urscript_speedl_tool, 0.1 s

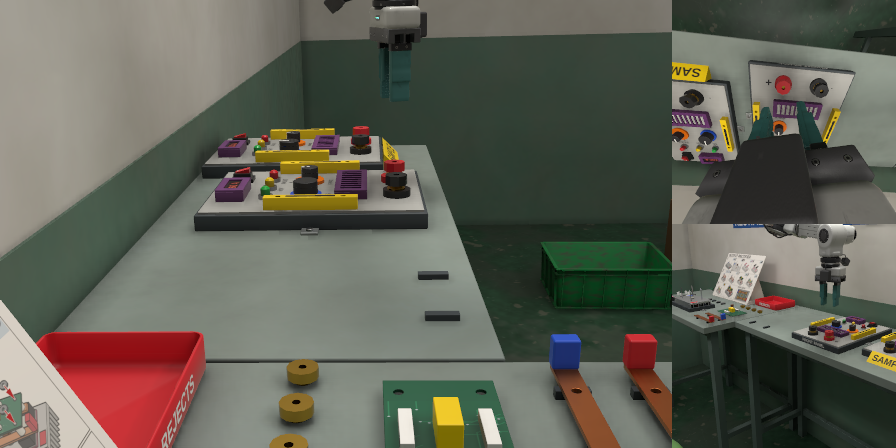R 84 145 1111, 0 100 0, 24 0 -97, 36. Base. Camera 310, -1 30 95, 100 3 0

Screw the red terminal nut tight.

halt
